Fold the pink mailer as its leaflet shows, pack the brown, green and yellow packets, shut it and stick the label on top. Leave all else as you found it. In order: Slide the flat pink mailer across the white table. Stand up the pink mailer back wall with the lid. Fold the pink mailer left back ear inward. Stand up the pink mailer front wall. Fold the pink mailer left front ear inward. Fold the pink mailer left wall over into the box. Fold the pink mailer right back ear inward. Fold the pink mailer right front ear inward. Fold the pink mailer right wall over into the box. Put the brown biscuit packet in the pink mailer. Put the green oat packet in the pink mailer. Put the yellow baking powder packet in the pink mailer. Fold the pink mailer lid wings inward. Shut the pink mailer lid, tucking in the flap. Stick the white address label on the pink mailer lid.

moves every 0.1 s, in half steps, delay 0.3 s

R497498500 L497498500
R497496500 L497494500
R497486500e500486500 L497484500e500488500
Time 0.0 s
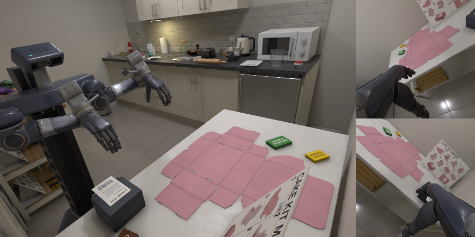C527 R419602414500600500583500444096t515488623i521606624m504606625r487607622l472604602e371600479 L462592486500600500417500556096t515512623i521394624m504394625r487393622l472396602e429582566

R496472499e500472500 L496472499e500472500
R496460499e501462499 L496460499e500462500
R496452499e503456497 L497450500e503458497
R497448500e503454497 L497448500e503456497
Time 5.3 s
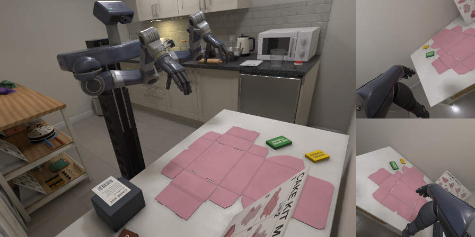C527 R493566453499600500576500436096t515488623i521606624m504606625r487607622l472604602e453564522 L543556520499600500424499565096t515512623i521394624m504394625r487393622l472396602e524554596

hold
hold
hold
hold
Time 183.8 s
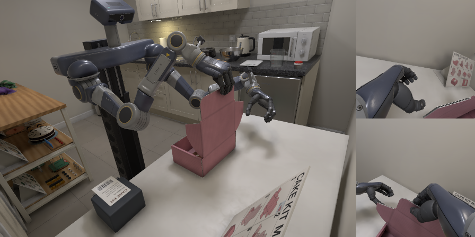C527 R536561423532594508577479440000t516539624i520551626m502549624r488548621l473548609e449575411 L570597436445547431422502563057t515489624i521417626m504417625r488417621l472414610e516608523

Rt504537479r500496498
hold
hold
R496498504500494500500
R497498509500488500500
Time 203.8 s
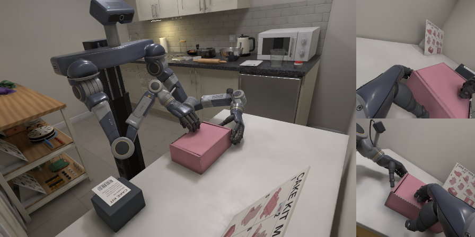C527 R501613452525597496573479435062t515506625i521587625m504579625r487587622l473589609e427617427 L538623446423550461455501589096t515512623i521394624m504394625r487393622l472396602e503620528

R497464500 L530480498504498496500i500510501r500511500
R497444497t500505500i500494500m500494500r500494500l500496500 L550462503506496491500t500492501i500507501m500505500r500505500l500504502
R494446483500498500500t500511500i500488500m500488500r500488500l500490500 L556442526507496487500i500504500m500505500r500504500l500502501
R487458468499496501500t500511500i500488500m500488500r500488500l500490499 L550432546508496483500t500494500i500505500m500505500r500504500l500504502
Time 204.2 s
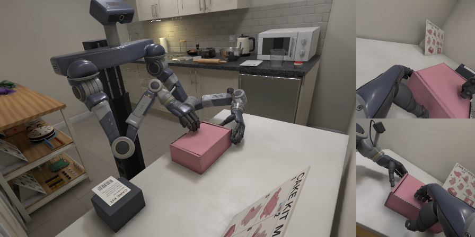C527 R501611452524597496573479434065t515507625i521587625m504586625r487587622l473589609e427616426 L540623446423551461455500589095t515507624i521398625m504397625r487397622l472400604e504619528

R481468454497494503500t500511500i500489500m500490500r500489500l499491499e490488468 L539434552508496477500t500495500m500505500e537470522
R479474444497492503500t500508500i500495500m500495500r500495500l499496500e477492464 L526444548508498474500t500496500i500504500m500505500r500504500
R476480435497490503500t500503500i500496500m500497500r500497500l500496500e464500465 L511458538507502470500m500505500r500504500
R475486428497490503500t500499500i500499500m500499500e456504468 L499470530508508466500t500496500i500502500m500501500
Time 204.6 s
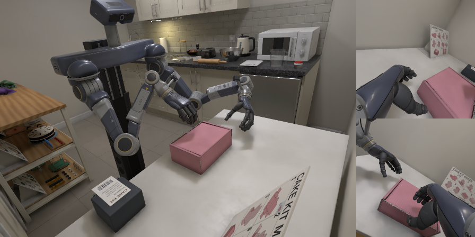C527 R500601447524597496574479436043t515517625i521575626m504574625r487575622l473578609e433611424 L552610453431561462452500588080t515500624i521406625m504403625r487404622l473406607e513612528

R473488427497490503500t500505499i500495500m500497500l500498500 L495476528507510465500t500499500i500501500m500501500r500500499
R475488428497490503500t500502500i500499500m501500500 L491478530507508465500m500502500r500501500
R476486430494490503500m500501500 L489478531507508465500
R473486430494490503500i500502500m500501500 L488478533507510465500t500501500m500501500
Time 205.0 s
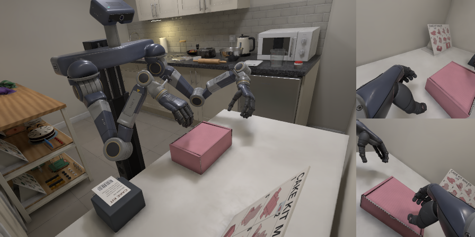C527 R495597432522598496579480442034t515521625i521570626m504570625r487571622l473573609e426611416 L555603461447578468456506589073t515496624i521409625m504407625r487408622l473407608e517609533

R475486428497490503500 L489478534507508465500
R475488428497490503500 L491478533507508465500
R475488428496490504500 L489478531507510465500
R476486430496490504500e468486475 L489480531507508465500
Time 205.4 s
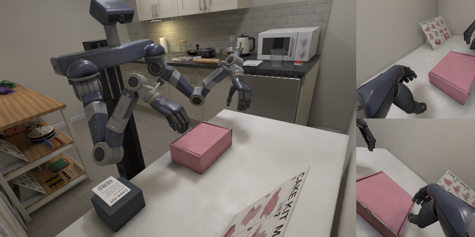C527 R489594416520598494584480450032t515523625i521569626m504570625r487571622l472573609e416611411 L554599469469592475464513592072t515497624i521410625m504409625r487409622l473407608e517609537

R476486430497492503500 L489480534508508466500
R476488438497492503500 L491482530507508470500
R485494466 L493490516503504483500
hold
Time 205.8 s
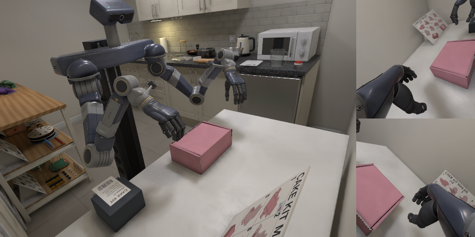C527 R485591400517598493589482457032t515523625i521570626m504570625r487571622l472573609e409609407 L554595476494598481474517595072t515497624i521410625m504409625r487409622l473407608e517609541

hold
hold
hold
hold
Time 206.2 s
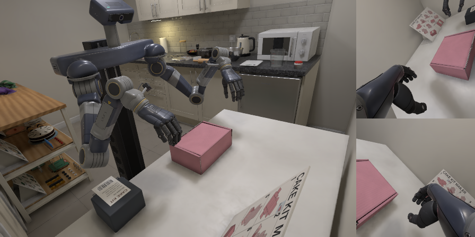C527 R482590393516598493590482460032t515523625i521570626m504570625r487571622l472573609e406608404 L553593479504598483478518596072t515497624i521410625m504409625r487409622l473407608e516610543

L496498501
L497498503
hold
L499498501
hold
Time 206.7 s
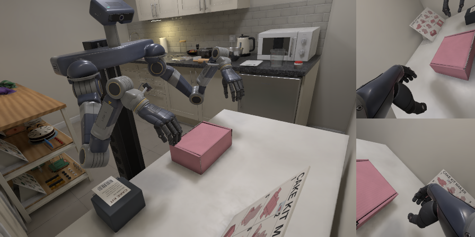C527 R482590394516598493590482460032t515523625i521570626m504570625r487571622l472573609e406608404 L553593479504598483478518596072t515497624i521410625m504409625r487409622l473407608e516610543

B498500500
B489501500
B474503500
B459504500
B450504500
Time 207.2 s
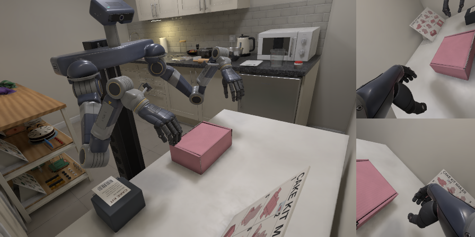C527 R482590394516598493590483460032t515523625i521570626m504570625r487571622l472573609e406608405 L553593480504598483478518596072t515497624i521410625m504409625r487409622l473407608e516610543

B447505500
B450505500
B459504500
B473502500
